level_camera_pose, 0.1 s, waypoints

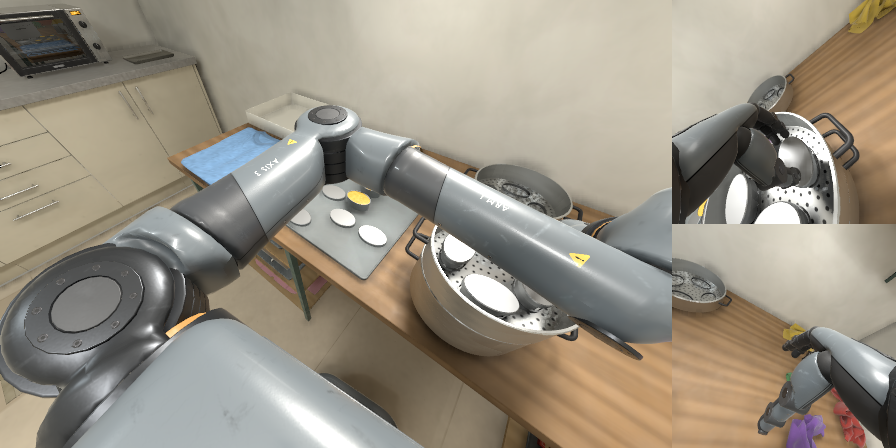R 556 191 9, 0 100 0, 82 -1 58, 96, tips 17 -13 122, 29 106 123, 6 107 125, -18 107 121. L 351 331 176, 1 100 1, -61 1 -79, 49, tips 17 -15 124, 27 -81 125, 6 -80 125, -13 -41 66. Base. Camera 501, 0 76 66, 100 0 0
R639548252500600500582499558096t500500500i500500500m500500500r500500500 L588583294501600501439501421049t500500500i500500500m500500500r500500500 B500500500

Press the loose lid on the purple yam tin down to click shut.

R639548252500600500582500558096 L588584294502600502439503421049t500502500i500501500m500501500r500501501
